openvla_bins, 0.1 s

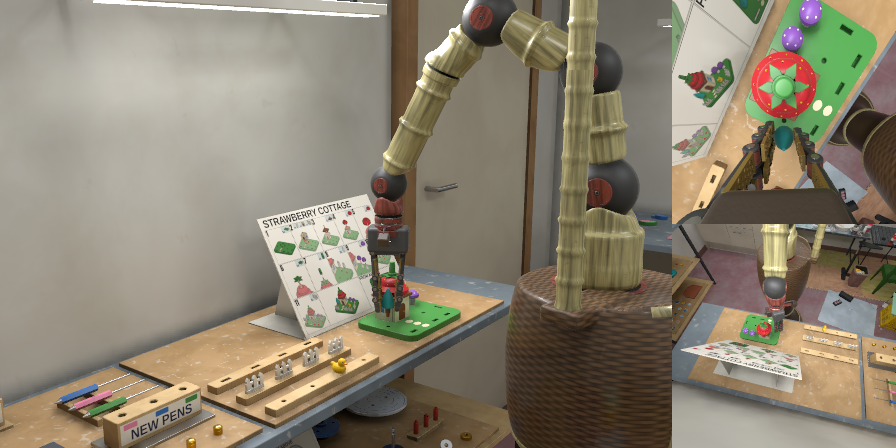R 120 180 1767, 1 98 21, 99 3 -16, 29. Base. Camera 645, -1 -98 -21

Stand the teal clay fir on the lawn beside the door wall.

128 132 130 128 128 128 48 128 128 128
